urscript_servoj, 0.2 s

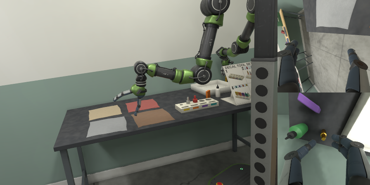R joints 30 35 53 -36 -68 -114, 593 -583 898, 0 0 -100, -4 100 0, 40, tips 0 -29 145, 12 28 146, -12 28 147. L joints 62 9 102 0 -105 0, 337 695 972, 34 62 -70, -33 -62 -71, 126, tips 0 75 145, 12 -74 147, -12 -74 147. Torso joints 719. Base. Camera -679 1208 1331, 83 -50 -25, -54 -84 -12
servoj([0.5220, 0.6085, 0.9207, -0.6225, -1.1871, -1.9916]) # right
rq_move(173) # right
set_thumb([0.000, -0.029, 0.145]) # right
set_index([0.012, 0.028, 0.146]) # right
set_middle([-0.012, 0.028, 0.147]) # right
servoj([1.0820, 0.1547, 1.7733, 0.0087, -1.8350, -0.0050]) # left
rq_move(0) # left
set_thumb([0.000, 0.075, 0.145]) # left
set_index([0.012, -0.074, 0.147]) # left
set_middle([-0.012, -0.074, 0.147]) # left
set_torso([0.719])
set_base([0.000, 0.000, 0.0000])

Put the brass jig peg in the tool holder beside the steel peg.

servoj([0.5250, 0.6231, 0.8280, -0.6420, -1.1218, -1.9427]) # right
rq_move(183) # right
set_thumb([0.000, -0.027, 0.145]) # right
set_index([0.012, 0.026, 0.146]) # right
set_middle([-0.012, 0.026, 0.147]) # right
servoj([1.0819, 0.1542, 1.7725, 0.0086, -1.8342, -0.0048]) # left
set_base([0.000, 0.000, 0.0002])
